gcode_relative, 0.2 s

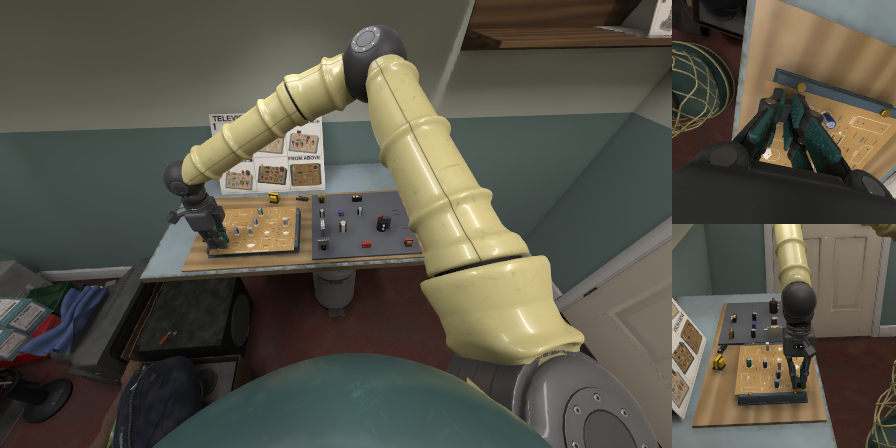R 707 91 61, 0 0 -100, 94 -35 0, 11. Camera 122 -35 628, 63 -29 -72, -42 -91 0

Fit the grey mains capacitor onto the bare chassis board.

G91 G1 X-0.1 Y-0.2 Z-3.6 A0.0 B0.0 C0.0 S0.2
